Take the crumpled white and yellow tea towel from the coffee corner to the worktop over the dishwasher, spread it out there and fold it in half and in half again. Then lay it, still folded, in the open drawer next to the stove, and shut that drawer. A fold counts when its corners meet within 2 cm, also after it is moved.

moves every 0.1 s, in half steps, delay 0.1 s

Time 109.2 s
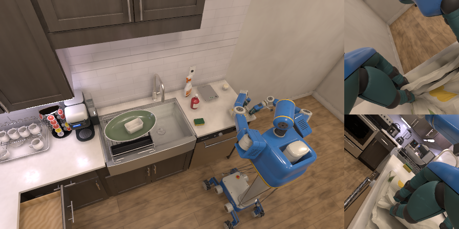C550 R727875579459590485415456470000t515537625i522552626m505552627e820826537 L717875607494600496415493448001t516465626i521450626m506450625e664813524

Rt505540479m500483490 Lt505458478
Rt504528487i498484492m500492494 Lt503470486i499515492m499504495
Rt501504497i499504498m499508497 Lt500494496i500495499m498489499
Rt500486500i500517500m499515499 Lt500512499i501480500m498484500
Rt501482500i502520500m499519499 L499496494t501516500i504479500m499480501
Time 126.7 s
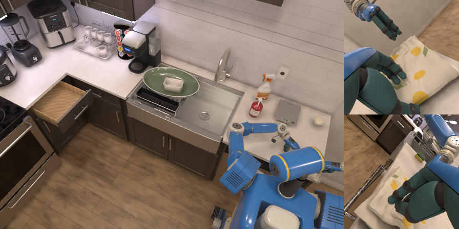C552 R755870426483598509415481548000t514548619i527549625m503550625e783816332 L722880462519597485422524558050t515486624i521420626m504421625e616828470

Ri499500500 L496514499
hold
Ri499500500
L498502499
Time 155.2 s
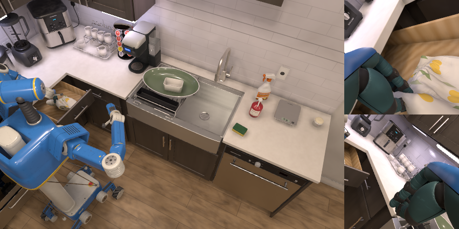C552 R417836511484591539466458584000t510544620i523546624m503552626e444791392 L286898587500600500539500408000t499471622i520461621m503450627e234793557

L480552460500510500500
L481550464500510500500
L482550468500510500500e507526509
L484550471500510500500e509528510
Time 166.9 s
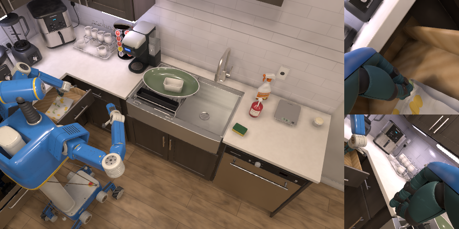C552 R417836511484591539466458584000t510544620i523546624m503552626e444791392 L289907612484599498576511436000t514455624i522449626m504453625e260805572

L583472514460504493500
L584474516461506495500t501496498i499505498m500499500
L581476514463506494500t501498498i500503498
L574478512467504495500i500503499m500498500
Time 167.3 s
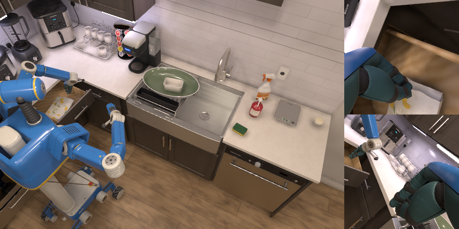C552 R417836511484591539466458584000t510544620i523546624m503552626e444791392 L306901615487595472574490434000t514456624i521448626m504452625e270805575

L561480510472504496500t500499499
L543486506480504495500t500498499i500503499
L521492502489502497500m499499501
hold
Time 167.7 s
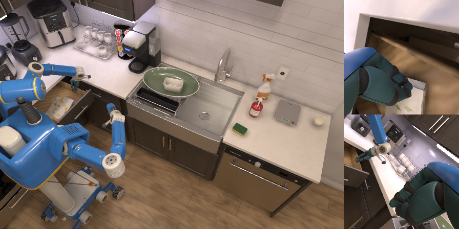C552 R417836511484591539466458584000t510544620i523546624m503552626e444791392 L318898616489589456572476435000t515456623i522448626m504451624e281808576

L498496499
hold
Li500502499
hold
Lt500499499
hold
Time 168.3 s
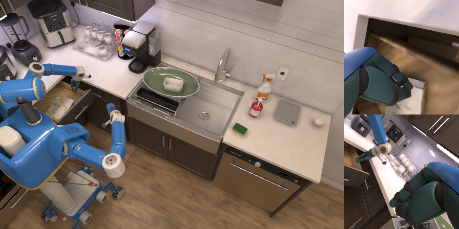C552 R417836511484591539466458584000t510544620i523546624m503552626e444791392 L318898616489589455572476435000t514456623i522448625m503451625e282808576

L496498501
hold
L498498499
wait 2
L508490491504506501500
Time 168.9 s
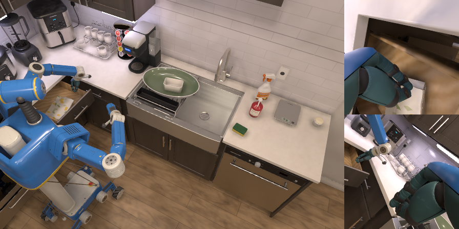C552 R417836511484591539466458584000t510544620i523546624m503552626e444791392 L318898616489589455572476435000t514457623i522449625m503451625e282808576

L518482484509512502500
L533474476511518503500i500501500
L539468470514522504500e513472502
L543466467516524506500e516468499
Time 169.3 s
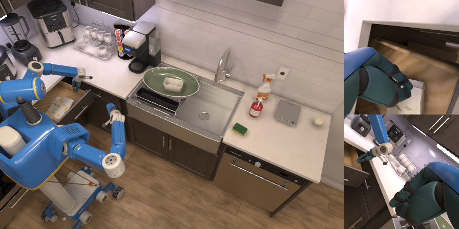C552 R417836511484591539466458584000t510544620i523546624m503552626e444791392 L322895613484591461566481427000t514457623i523448626m503451625e282806576

L541468469516524504500e521470500
L534474474511520503500e516480499
L524480481507514502500m501500500
L511490488504508501500
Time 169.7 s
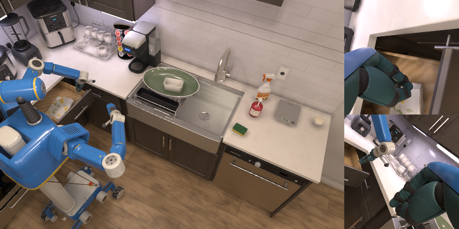C552 R417836511484591539466458584000t510544620i523546624m503552626e444791392 L330889608476594474555490417000t514457623i523448626m503451625e285800576

hold
L498496501500500500500
Li499502499
L498498499
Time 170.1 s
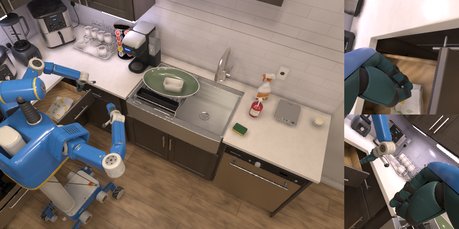C552 R417836511484591539466458584000t510544620i523546624m503552626e444791392 L331889607475594475553491415000t514457623i523448626m504451625e286799576

L486500494501498498500
L466504483505498495500
L439506470508498491500
L415510456511496487500
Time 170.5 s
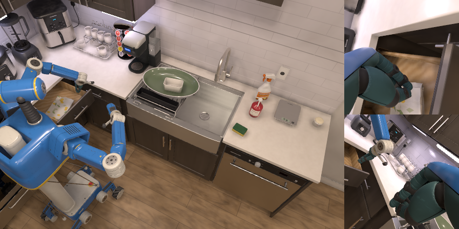C552 R417836511484591539466458584000t510544620i523546624m503552626e444791392 L327889605478595477553492416000t514457623i522448625m504451625e283798576

L400514448514496484500
L392520443514494484500e392486473
L395526445514494484500e401488468
L400536450513494486500
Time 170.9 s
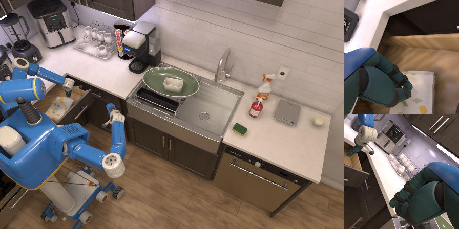C552 R417836511484591539466458584000t510544620i523546624m503552626e444791392 L308893596489598486555494417000t514457623i522448625m504451625e262796572

L410550455513492486500i500501500
L420564460511490488500
L430570468510492491500
L443568475506494492500m500499500
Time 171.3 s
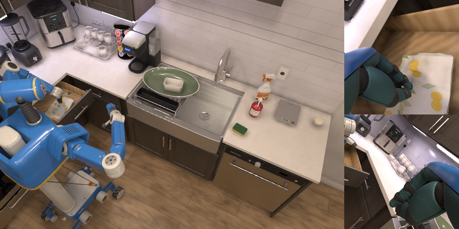C552 R417836511484591539466458584000t510544620i523546624m503552626e444791392 L291904587499600494559496420000t514457623i522448626m504451625e247798566

L457562481505494495500
L471554487503496497500e505530503
L485546492
L491536496
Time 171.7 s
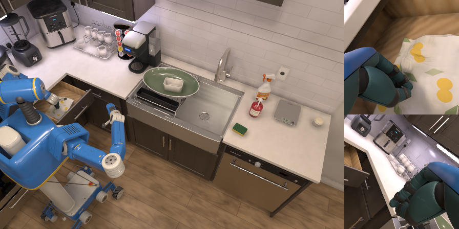C552 R417836511484591539466458584000t510544620i523546624m503552626e444791392 L283917585502600497562496421000t514457623i522448626m504450625e244804565

L493528498
L492518500502500501500
L488510501504500505500t501491498i499510497m500506499
L483502505507500509500t502477491i497519492m500511496
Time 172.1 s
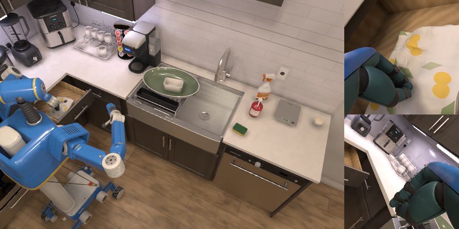C552 R417836511484591539466458584000t510544620i523546624m503552626e444791392 L282923584501600498562498421000t514457623i522448626m504450625e245809566

L479498506507500510500t505464482i495526486m501514493
L477498507507498510500t506463480i495526485m502513493
L477498507507498510500m503512493
L476498509508500512500
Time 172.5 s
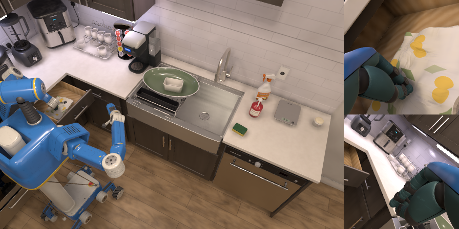C552 R417836511484591539466458584000t510544620i523546624m503552626e444791392 L278923586495600502562505422000t513452623i522453624m504453625e246810566

L476498509508500512500
L477500507508500512500t507466481
L477500507510498512500
L477498507510500512500e497516497
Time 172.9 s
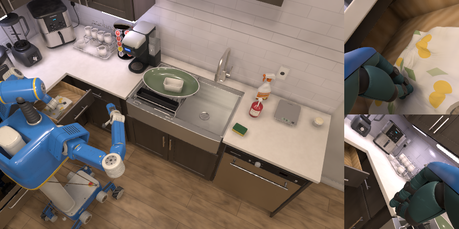C552 R417836511484591539466458584000t510544620i523546624m503552626e444791392 L273923588486599508561515422000t513451623i522453624m504453625e247812566

L476498509508500512500
L475498507508500512500
L477498509507498510500
L477500507507498510500
